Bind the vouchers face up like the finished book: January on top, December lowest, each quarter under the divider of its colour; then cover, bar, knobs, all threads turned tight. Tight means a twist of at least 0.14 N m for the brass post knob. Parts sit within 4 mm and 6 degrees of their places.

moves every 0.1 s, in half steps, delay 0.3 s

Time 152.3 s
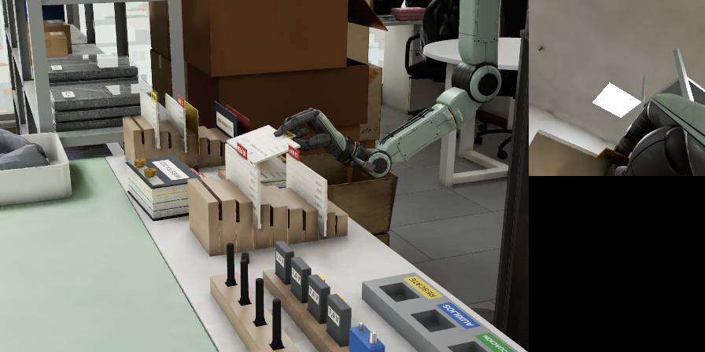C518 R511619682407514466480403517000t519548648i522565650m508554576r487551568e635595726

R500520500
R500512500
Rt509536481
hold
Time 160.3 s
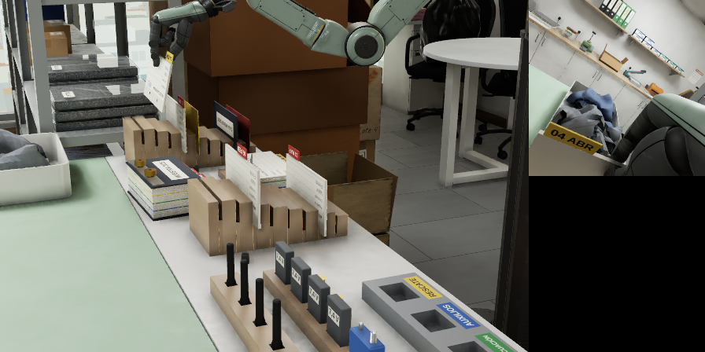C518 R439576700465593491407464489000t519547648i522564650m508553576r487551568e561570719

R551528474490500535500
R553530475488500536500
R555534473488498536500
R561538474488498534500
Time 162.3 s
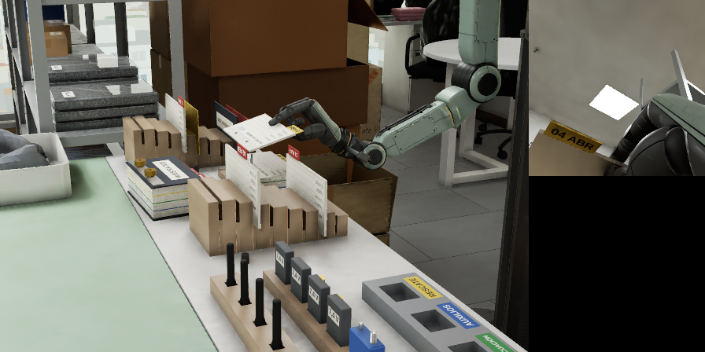C518 R508613682406511467482403519000t520547648i523564650m508554576r487552567e635595726

hold
hold
R498510500500500498500
R496518499
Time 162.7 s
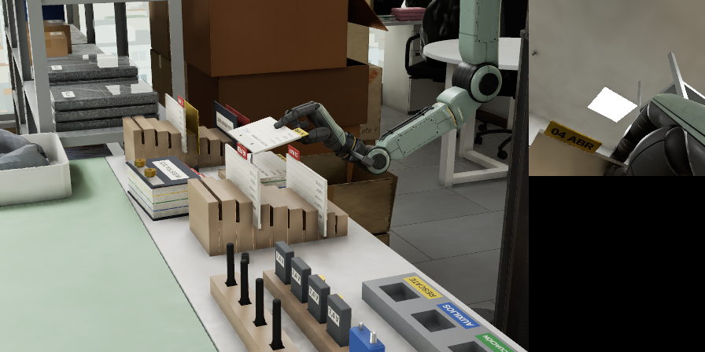C518 R510614682406510466483403519000t520547648i523564650m508554576r487552567e636595726

R496518499500500498500
R498516500
R502512502
R502510500
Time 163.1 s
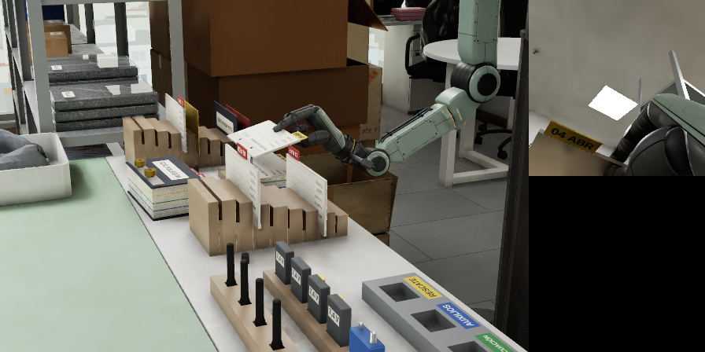C518 R510616682406511466482403519000t520547648i523564650m508554576r487552567e635595726

R500510500
R498512500
R498516500
R500516500
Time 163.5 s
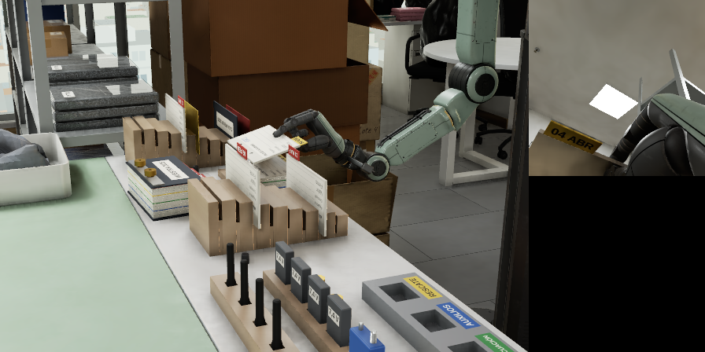C518 R510619682406511467482404519000t520547648i523564650m508554576r487552567e633595725

R502510500
hold
R500500500
hold
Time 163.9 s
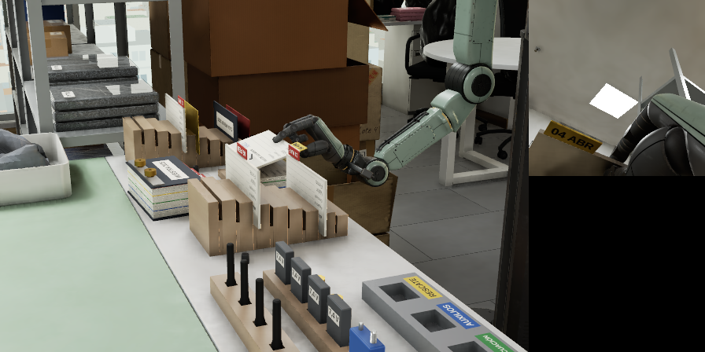C518 R510623682406511467482404519000t520547648i523564650m508554576r487552567e631595724

Rt506528488i505472486
R500502500t502510497i502490497
R500506500t500499500i500501500
R500508500
R500506500
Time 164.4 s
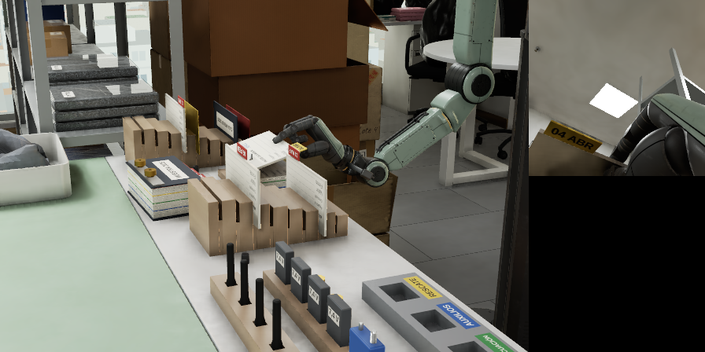C518 R510623682406511467482404519000t520547648i523564650m508554576r487552567e631595724

R500506500t500500499i500500499
R504504503t500498499i499502499
R517500507t500497499i499504499
R533492512t500497500i499504500
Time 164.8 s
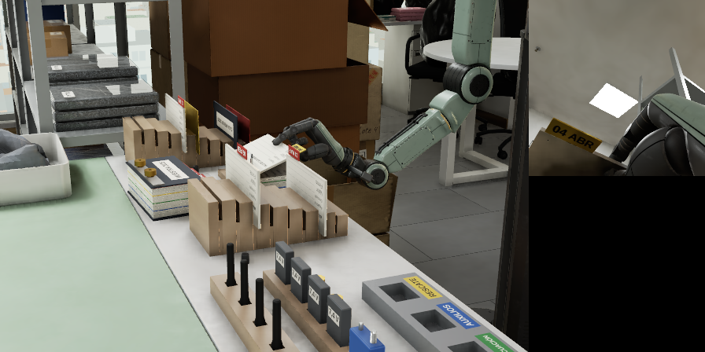C518 R510624682406511467482404519000t519545648i522566650m508554576r487552567e630595724

R532472514i500502501
R518452513500502498500t501499500
R481436517503504492500t501500500
R446430521504506487500i500501500m500499503r500499504
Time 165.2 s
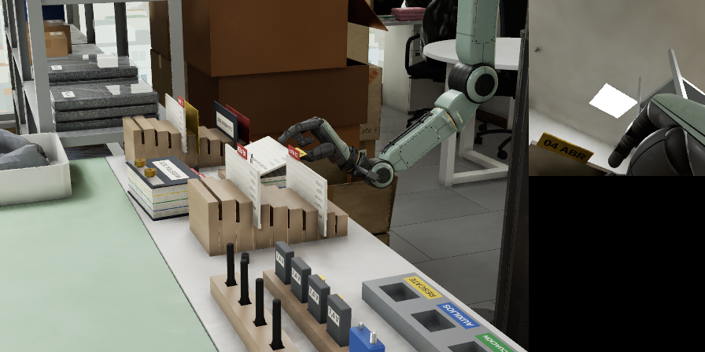C518 R514623684406512467481404519002t519541647i522570649m508554576r487552567e633595725

R428436530506508479500t500501501m500499504r500498506
R425446538508508475500t500500501m500499509r500499506
R430452541509508473500m500499505r500499507
R434458544509508471500m500500503r500499506
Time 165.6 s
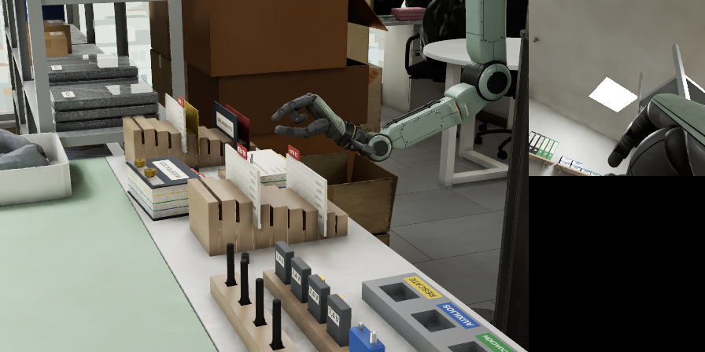C518 R508610688407520470474405517002t520541648i522570650m508554577r487551569e642594728

R436466542509504469500m500500503r500499505
R440472543509504471500i499501500r500499503
R442474545509504473500
R441476547509502471500m500500503
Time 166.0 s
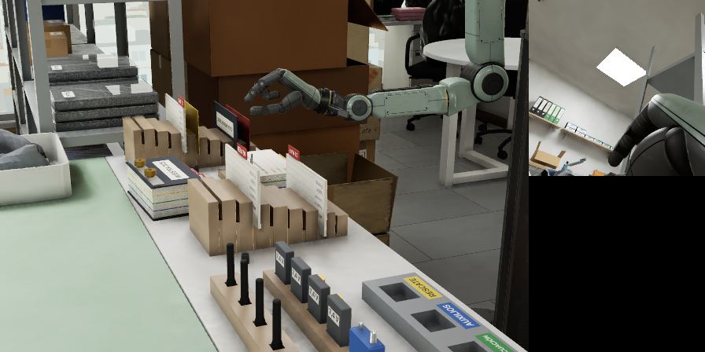C518 R492601697412541476455411512002t520541649i522571650m508553584r487549577e640594726

R441476551511500469500
R438476552512500467500
R436478552510498465500m499500501
R438480552510498463500
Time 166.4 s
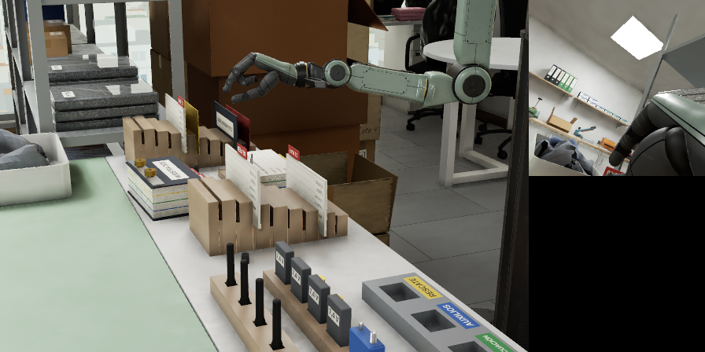C518 R480596706423561481437423507003t520540649i521572650m508553588r487548579e630595723

R441482551510496463500m500500501
R443486551510496463500
R445494549510496465500
R447504548510496465500
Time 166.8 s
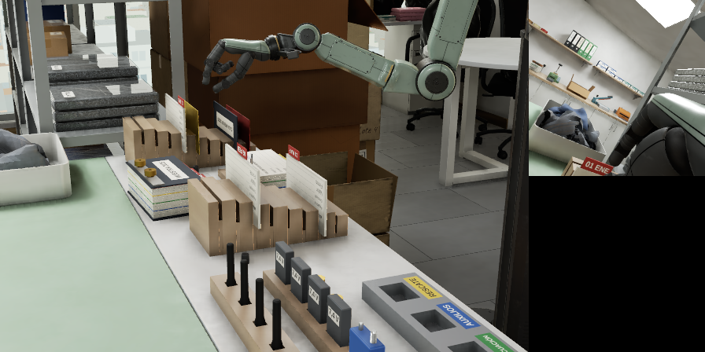C518 R467592718442580486419441500003t520540649i521572650m508553589r487548579e608593725

R450514546510494465500
R461534536509496471500
R476556524505498481500
R488564510504498490500
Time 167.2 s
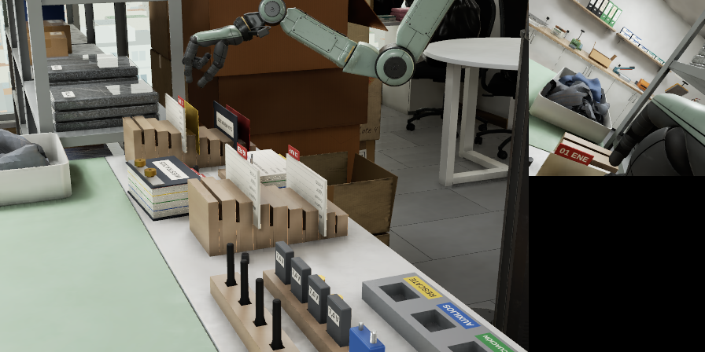C518 R455593729466594490406465492003t520540649i521572650m508553590r487548579e584584729

R497558504
R502546500
R502536498
R500522498
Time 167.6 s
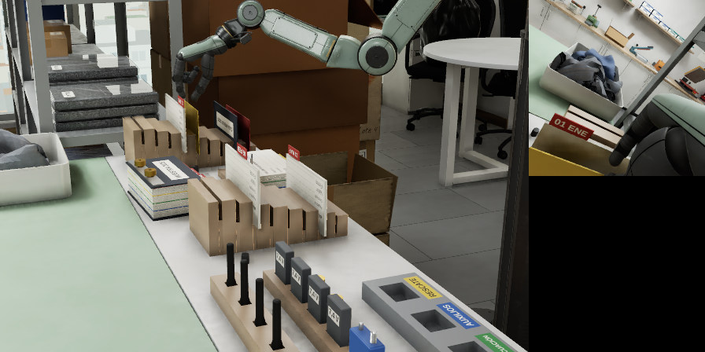C518 R451605733479598493403479489003t520540649i521572650m508553590r487548579e573578732

hold
hold
hold
hold
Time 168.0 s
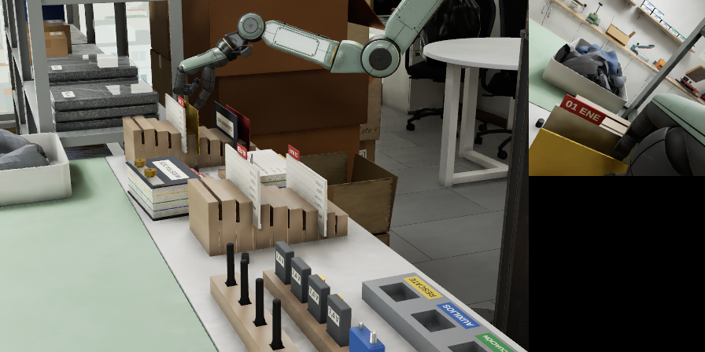C518 R451611733479597494403478489003t520540649i521572650m508553590r487548579e575579732

Rt500502500i500498500
Rt500505500i501495500
hold
Rt500504500i501495500
Rt500504500i501495500
Rt499504500i500495500
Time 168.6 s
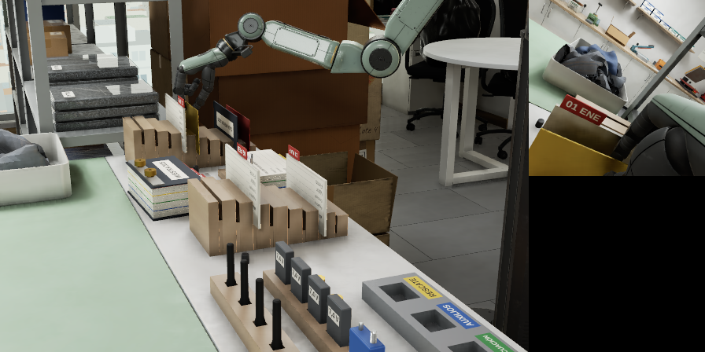C518 R451611733479597494403478489000t520543649i522569650m508553590r487548579e575580732

R500494500t500504500
R500480500t501509497i501490496m500500499
R500466500t503523490i505476489m500500496r500500497
R500460500t505536481i507464479r500500496
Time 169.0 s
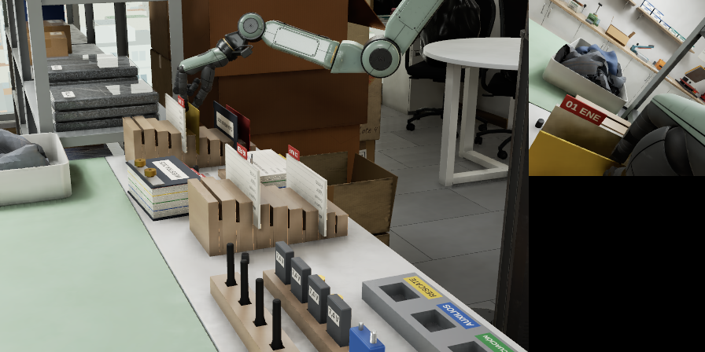C518 R451611733479597494403478489000t519547649i522565651m508553590r487548579e575580732

R500466500t506537481i508464479m500500496
R500482500i508463479m500500496r500500497
Rm500500496r500500497
Rm500500496r500500497
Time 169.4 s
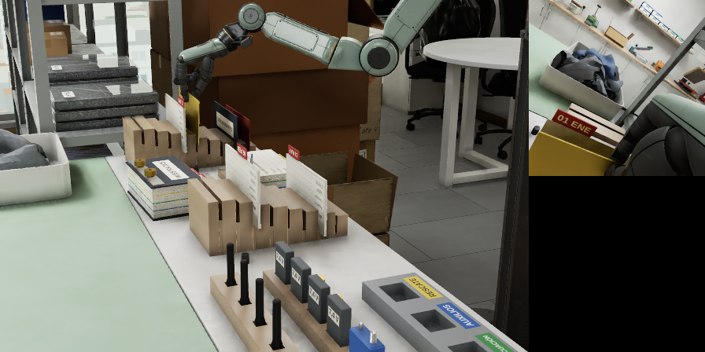C518 R451604733478597494403478489000t519549648i522563650m508553586r487548576e574579732

Rm500500496r500501497
R500492500m500500496r500501497
R500466500
R501440496m500501497r500501497
